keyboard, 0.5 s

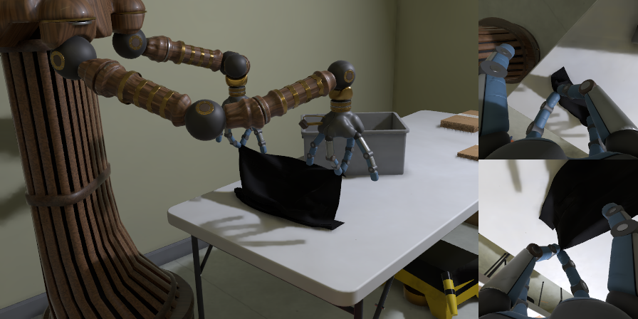R 279 512 1407, 0 100 -1, 72 0 70, 0, tips 0 -9 179, 115 0 176, 0 10 179, -115 0 176. L -24 513 1722, 0 100 0, 72 0 70, 1, tips 0 11 174, 115 0 177, 0 -9 173, -116 0 177. Camera 1424, -2 32 95, 100 5 0

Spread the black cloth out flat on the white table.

R> a43 r91 s54 L> a43 r91 s54 x1
